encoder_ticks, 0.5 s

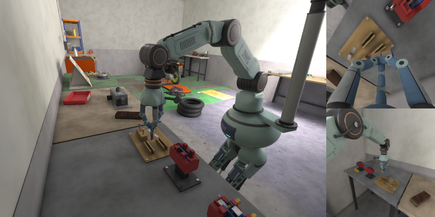R joints -22 41 63 -3 70 -10, 573 228 137, -1 -1 -100, 85 53 -1, 0, tips 0 -7 146, 7 0 143, -6 6 146. Torso joints 285. Base. Camera 658 754 428, -21 -90 -38, -98 21 4
1800,2516,2761,2014,2844,1939,0,0,-7,146,7,0,143,-6,6,146,285,0,0,2048

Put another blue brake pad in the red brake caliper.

1760,2492,2754,2011,2880,2471,27,0,16,130,-19,-11,123,23,-13,120,285,0,0,2048
